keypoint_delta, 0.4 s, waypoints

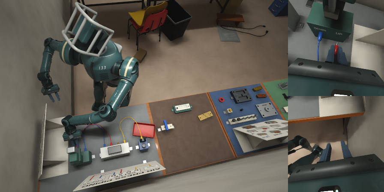R -639 1162 543, 17 86 -48, -94 -1 -35, 32. L -415 1169 188, 14 75 -65, -98 0 -21, 11. Base. Camera 1223, 5 89 46, 100 -5 0

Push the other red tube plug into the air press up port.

R500500501500500499500500499 L505500490509500503487500497 B500500500
